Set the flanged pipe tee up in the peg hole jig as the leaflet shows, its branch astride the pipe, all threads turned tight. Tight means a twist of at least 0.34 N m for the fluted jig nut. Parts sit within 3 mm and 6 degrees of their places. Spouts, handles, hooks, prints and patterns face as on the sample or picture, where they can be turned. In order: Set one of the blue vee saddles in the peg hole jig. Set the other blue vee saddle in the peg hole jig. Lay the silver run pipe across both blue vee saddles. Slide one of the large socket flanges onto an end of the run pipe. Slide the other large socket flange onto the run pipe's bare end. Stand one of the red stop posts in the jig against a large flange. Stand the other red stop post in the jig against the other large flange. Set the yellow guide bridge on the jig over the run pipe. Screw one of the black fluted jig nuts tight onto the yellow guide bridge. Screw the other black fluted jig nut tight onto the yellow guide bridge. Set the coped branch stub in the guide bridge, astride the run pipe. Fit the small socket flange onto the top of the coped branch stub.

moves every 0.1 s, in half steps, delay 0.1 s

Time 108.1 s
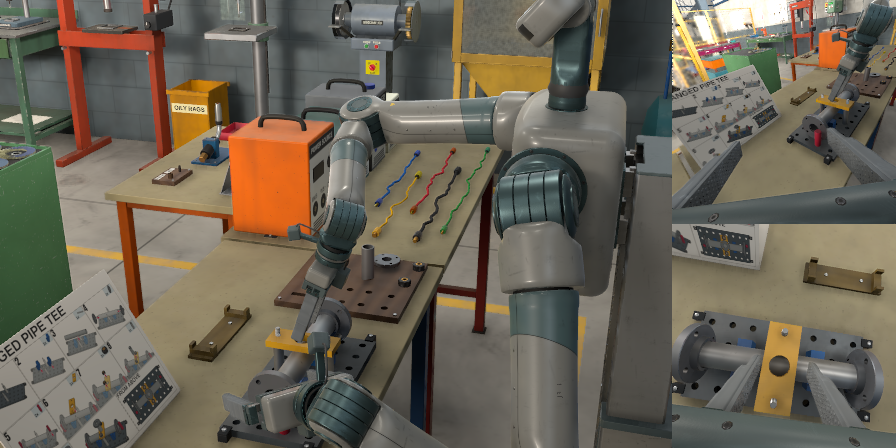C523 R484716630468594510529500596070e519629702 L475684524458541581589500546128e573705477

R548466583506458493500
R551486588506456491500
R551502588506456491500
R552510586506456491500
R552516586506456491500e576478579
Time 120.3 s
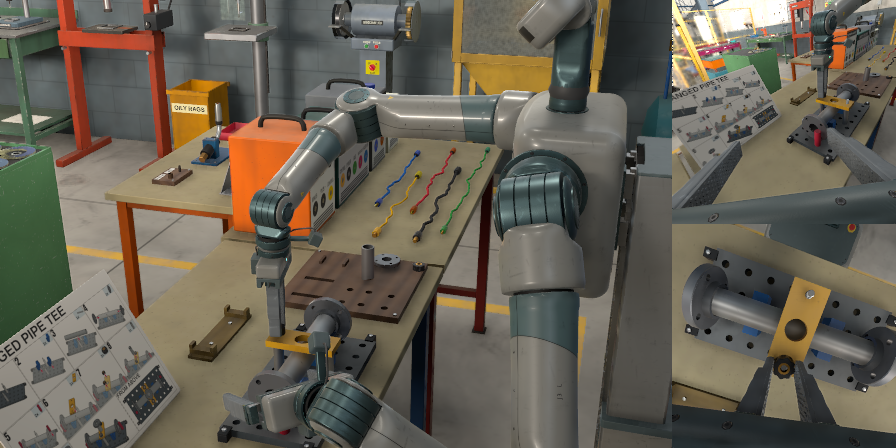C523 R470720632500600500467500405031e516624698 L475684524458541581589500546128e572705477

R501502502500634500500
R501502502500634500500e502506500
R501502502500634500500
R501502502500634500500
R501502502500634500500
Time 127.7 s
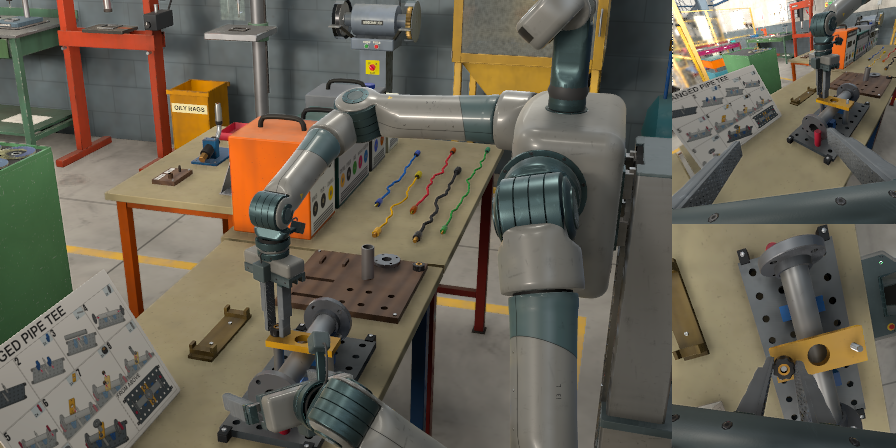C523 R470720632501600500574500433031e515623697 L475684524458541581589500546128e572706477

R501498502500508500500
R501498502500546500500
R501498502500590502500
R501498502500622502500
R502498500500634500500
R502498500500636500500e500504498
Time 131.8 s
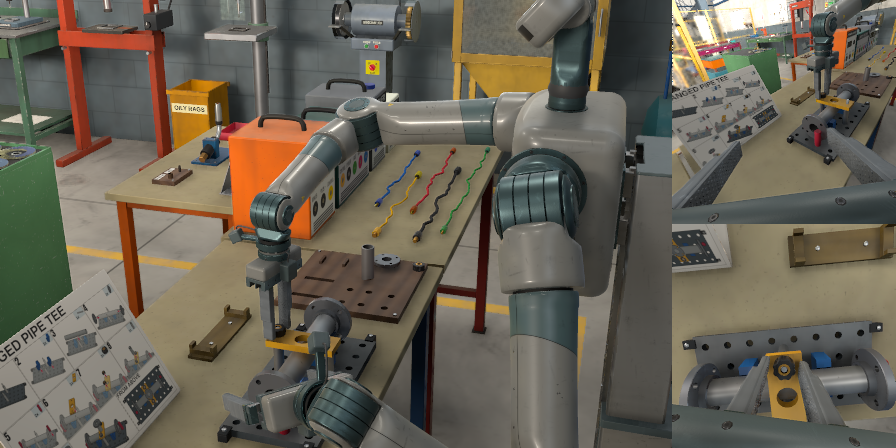C523 R470721632500600501536499593043e517628699 L475684524458541581589500546128e573705477

R502498500500374500500e497490495
R502498500500374500500
R502498500500374500500
R504498501500374500500
R502498500500374502500
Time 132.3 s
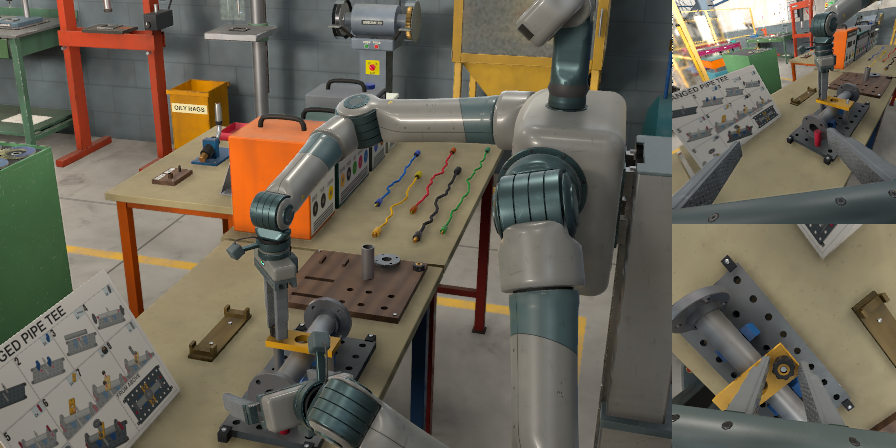C523 R470721632500600500444500583043e516627698 L475684524458541581589500546128e573705477

R502498500498374501500
R501498502500376500500
R503498503500376500500e497494495
R502498500500374500500
R502498500500374500500
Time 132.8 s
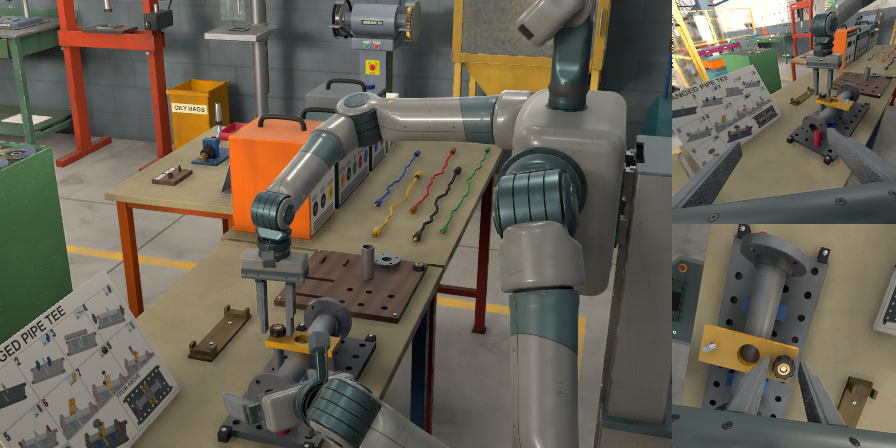C523 R470721632500600500401500511043e516626698 L475684524458541581589500546128e573705477

R504498501500374500500
R504498501500374500500
R504498501500374500500
R504498501500374500500
R504498501500374500500
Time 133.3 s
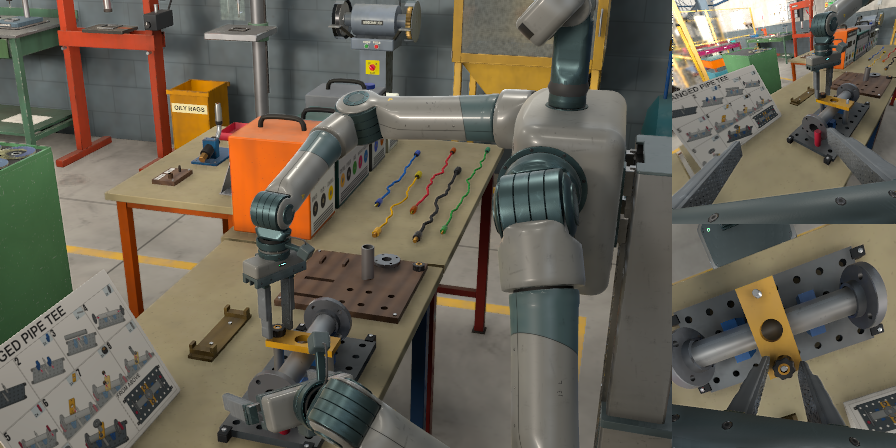C523 R470721632500600500442500418043e516625698 L475684524458541581589500546128e573705478

R504498501500374500500e496492493
R501498502500374500500
R501498502500382500500
R501498502500418500500
R502498500500458500500
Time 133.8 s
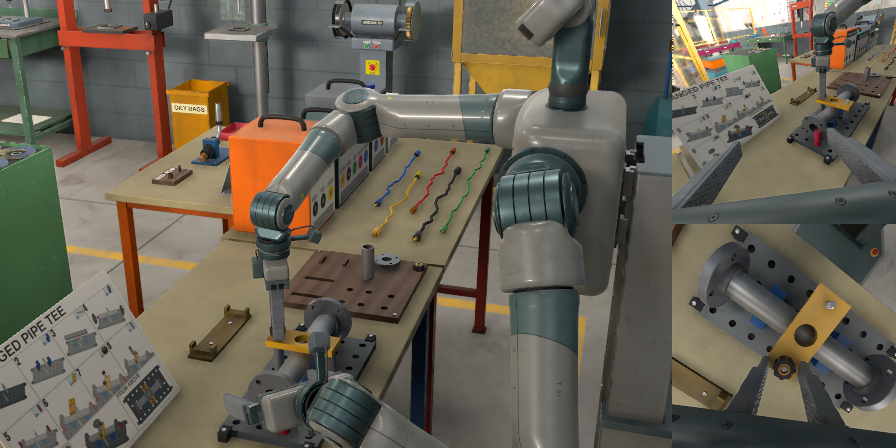C523 R470721632500600500524500403043e516623697 L475684524458541581589500546128e573705477

hold
hold
hold
R503498503500500500483
hold
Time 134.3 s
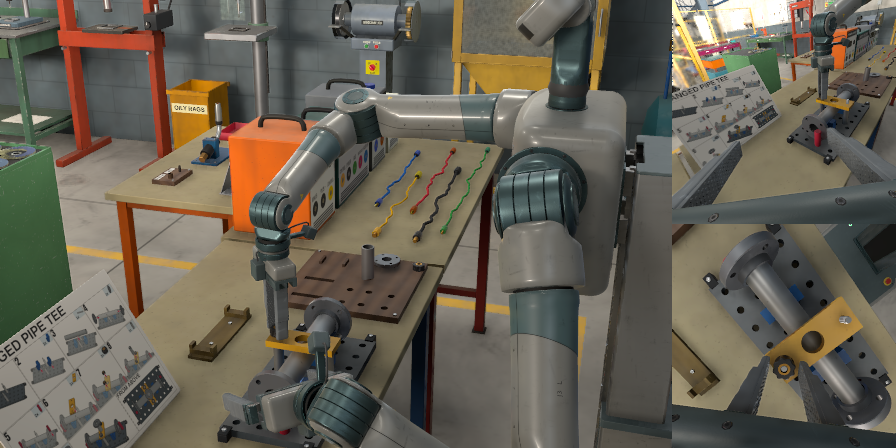C523 R470721632501600500542499409042e516623697 L475684524458541581589500546128e573705477

hold
hold
R503498503500508500494
R503498503500548500500
R503498503500592500500
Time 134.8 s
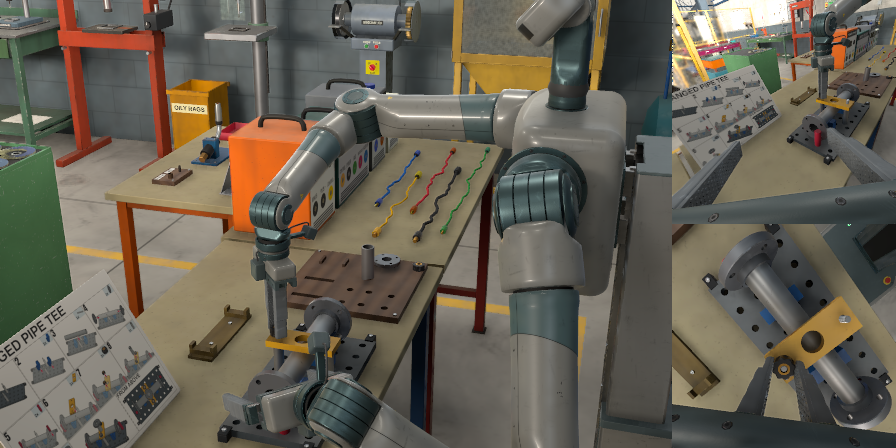C523 R470721632501600500534499406031e516624697 L475684524458541581589500546128e573705477

R504498501500624500500
R504498501500634500500e499500498
R504498501500636500500
R504498501500636500500
R502498500500636500500
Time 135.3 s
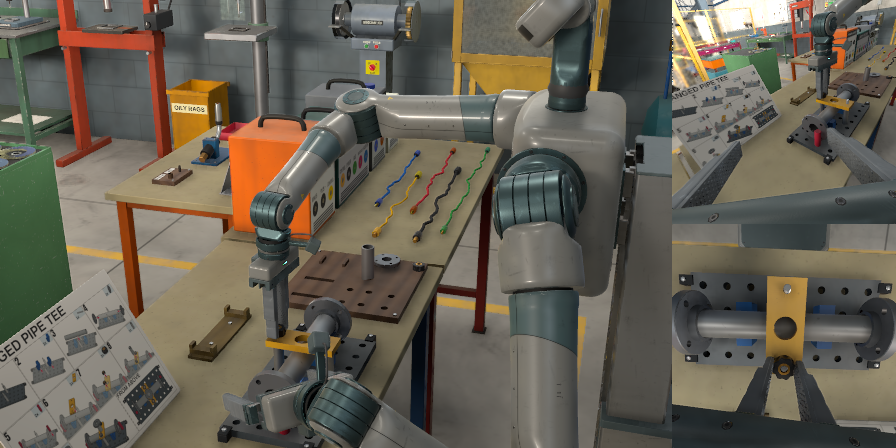C523 R470721632500600499441500420031e516624698 L475684524458541581589500546128e573705477

R502498500500636500500
R502498500500636500500
R502498500500636500500
R502498500500638500500
R502498500500638500500e500506498
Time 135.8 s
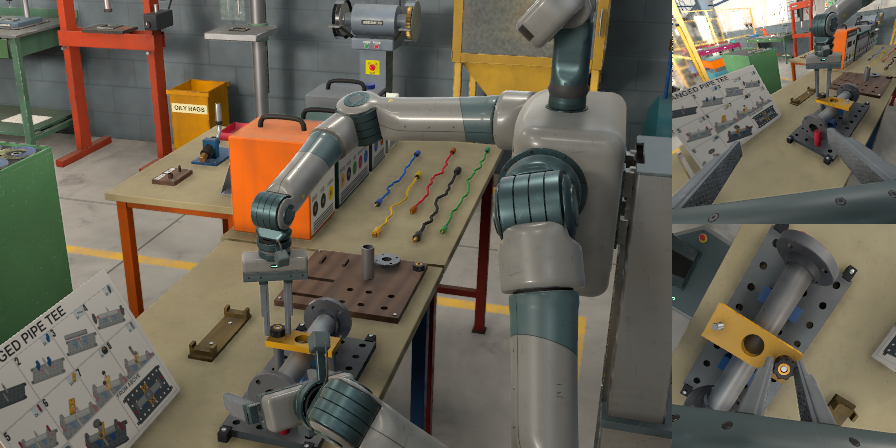C523 R470721632500600500401500511031e516626698 L475684524458541581589500546128e573705477

R501498502500636500500
R501498502500636500500
R501498502500636500500e499504498
R501498502500636500500
R501498502500636500500
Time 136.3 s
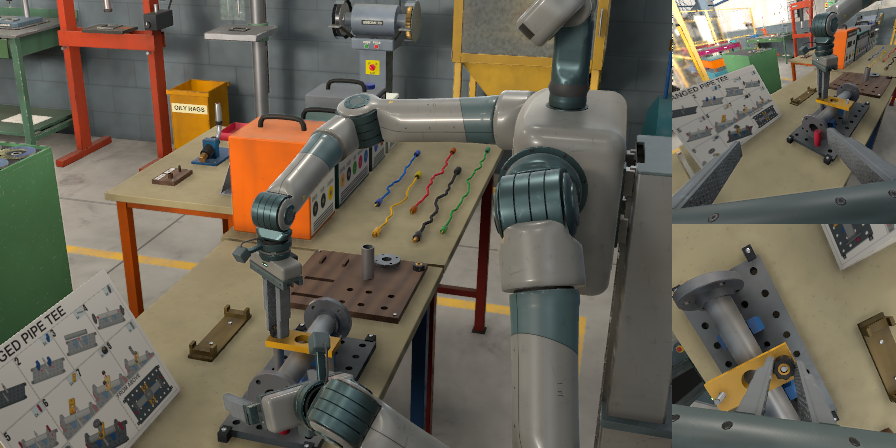C523 R470721632499600500460500591031e516627698 L476684524458541581589500546128e573705477

R501498502500636500500
R501498502500638500500
R501498502500638500500
R501498502500638500500
R501498502500636500500e500506498
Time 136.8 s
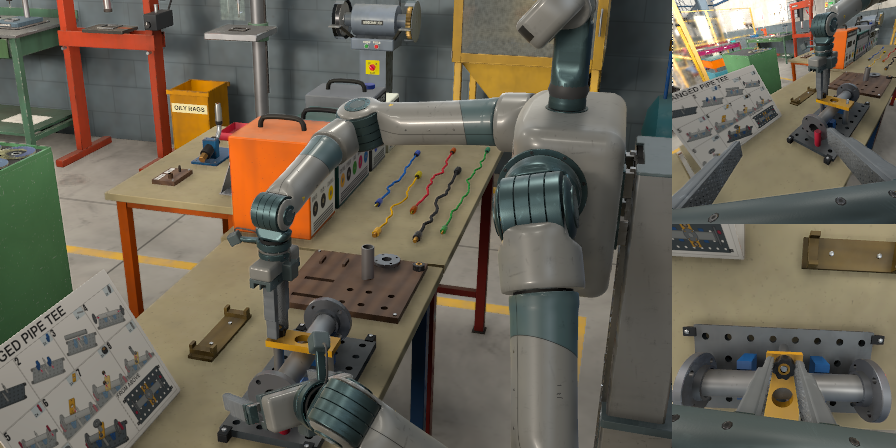C523 R470721632500600501559500581031e517629699 L475684524458541581589500546128e572705477

R501498502500636500500
R501498502500628500500
R501498502500590500500
R501498502500546500512
hold
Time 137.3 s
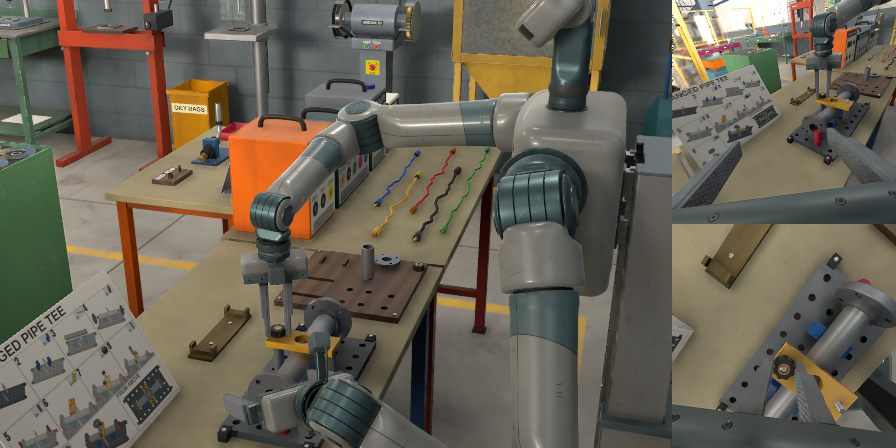C523 R470721632500600501599500513043e517631699 L475684524458541581589500546128e573705477

R504498501500494500500
R504498501500454500500
R504498501500410500500
R504498501500378500500
R502498500500366500500
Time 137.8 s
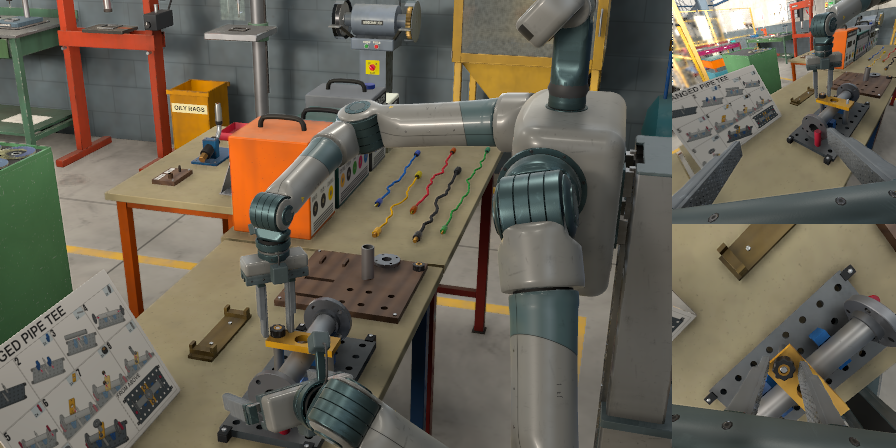C523 R470721632500600501585499553043e517630699 L475684524458541581589500546128e573705477

R502498500500364500500e497488495
R502498500500364500500
R502498500498364500500
R504500501498364500500
R501498502498364500500
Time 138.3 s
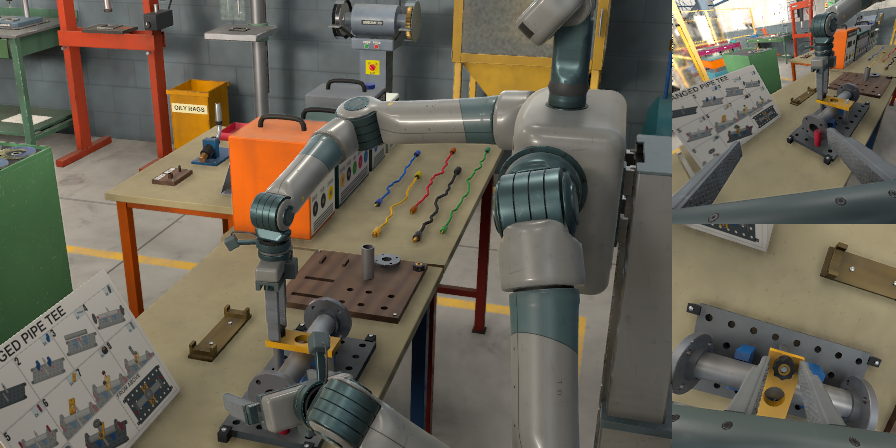C523 R470721632500600501507499600043e516628698 L475684524458541581589500546128e573704478

R503498503500364500500e497488497
R502498500500364500500
R504498501500364500500
R502496500500364500500
R504498501498364500500
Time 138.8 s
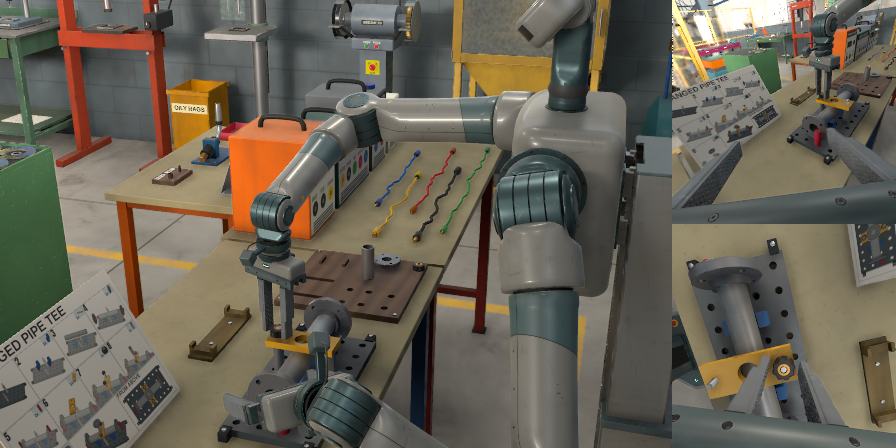C523 R470721632500600500412500548043e516626698 L475684524458541581589500546128e573705477

R504498501498364500500
R503498503498364500500
R502498500500364500500e496492493
R502498500500364500500
R502498500500364500500
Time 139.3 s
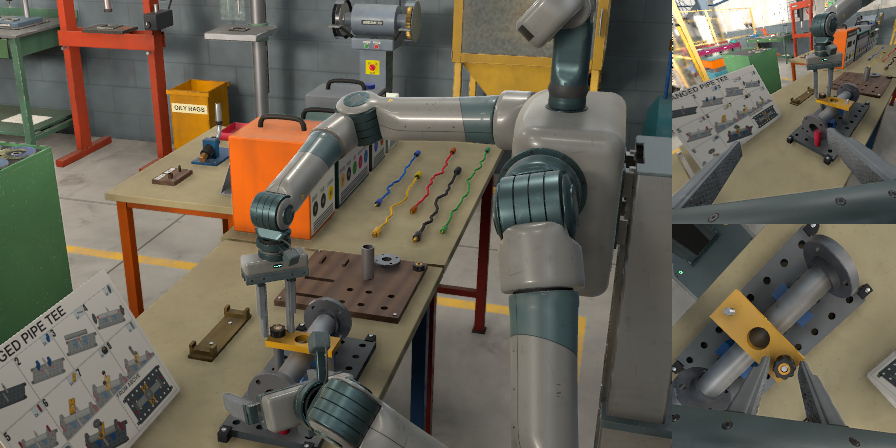C523 R470721632500600500414500448043e516625698 L475684524458541581589500546128e572705477

R501498502500364500500
R501498502500364500500
R503498503500364500500e499496496
R504498501500364500500 Le500498502
R504498501500372500500
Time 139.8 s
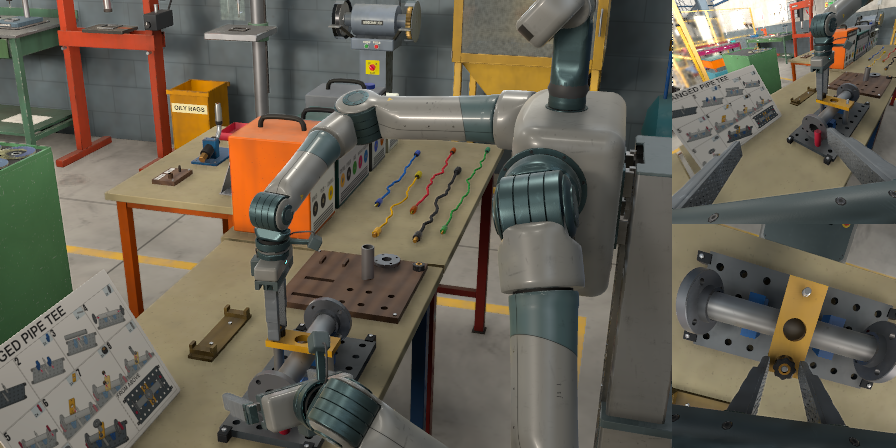C523 R470721632501600500491500400043e516624697 L475683524458541581589500546128e573705477

R504500501500410500500
R502496500500454500500
hold
hold
hold
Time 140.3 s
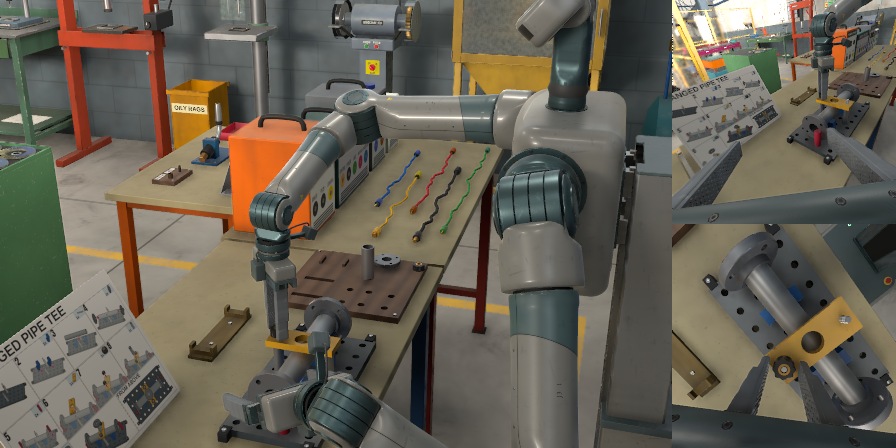C523 R470721632501600500541500409043e516624697 L475684524458541581589500546128e573705477

R502498500500500502483
hold
hold
hold
R501498502500508500500
R501498502500546500494e499498498
